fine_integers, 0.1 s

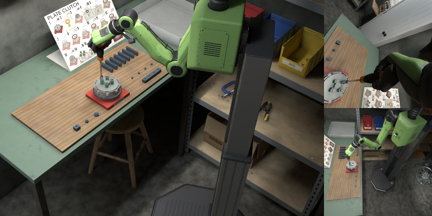R 540 -183 1161, 28 -42 -86, 83 56 0, 22, tips 14 27 124, 25 64 126, 5 63 125, -10 40 62. Base. Camera -8 1325 2317, 12 -72 -69, -98 -20 4
54021,-18296,116072,12479,23376,-3377,2171,1448,2650,12443,2473,6381,12617,531,6262,12491,-976,4042,6206,0,0,0

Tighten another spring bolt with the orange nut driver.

54193,-18632,116117,13484,23526,-3275,699,1856,5874,11232,2133,4422,11894,545,4886,11897,-976,4042,5906,-1,0,-3
